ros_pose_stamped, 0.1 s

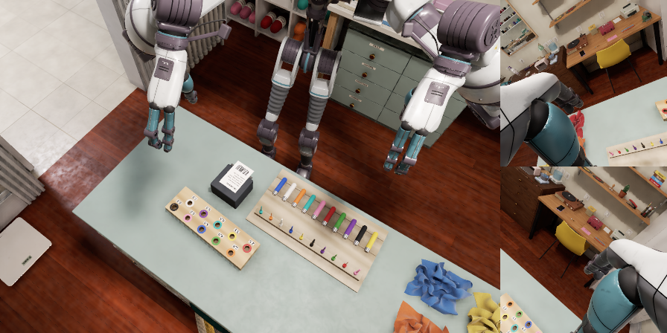R 744 -141 586, 0 0 -100, 100 0 0, 119, tips 21 -13 152, 30 130 154, 6 130 155. L 612 340 594, 0 0 -100, -100 0 0, 119, tips 21 14 152, 30 -130 154, 6 -130 154. Base. Camera 1137 184 1242, -45 -17 -87, -37 93 1
right_pose: {position: {x: 0.7441, y: -0.1411, z: 0.5859}, orientation: {x: -0.707, y: -0.707, z: -0.001, w: 0.002}}
right_gripper: {position: 0.1190}
right_thumb: {thumb_x: 0.0213, thumb_y: -0.0135, thumb_z: 0.1519}
right_index: {index_x: 0.0300, index_y: 0.1296, index_z: 0.1536}
right_middle: {middle_x: 0.0057, middle_y: 0.1303, middle_z: 0.1545}
left_pose: {position: {x: 0.6115, y: 0.3402, z: 0.5938}, orientation: {x: 0.707, y: -0.707, z: 0.001, w: 0.001}}
left_gripper: {position: 0.1190}
left_thumb: {thumb_x: 0.0213, thumb_y: 0.0135, thumb_z: 0.1519}
left_index: {index_x: 0.0299, index_y: -0.1296, index_z: 0.1536}
left_middle: {middle_x: 0.0058, middle_y: -0.1301, middle_z: 0.1545}
base: {forward: 0.0000, left: 0.0000, turn_left: 0.000}

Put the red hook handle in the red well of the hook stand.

right_pose: {position: {x: 0.7452, y: -0.1406, z: 0.5859}, orientation: {x: -0.707, y: -0.707, z: 0.000, w: 0.002}}
left_pose: {position: {x: 0.6125, y: 0.3408, z: 0.5937}, orientation: {x: 0.707, y: -0.707, z: 0.001, w: 0.002}}
base: {forward: -0.0002, left: 0.0280, turn_left: -0.054}
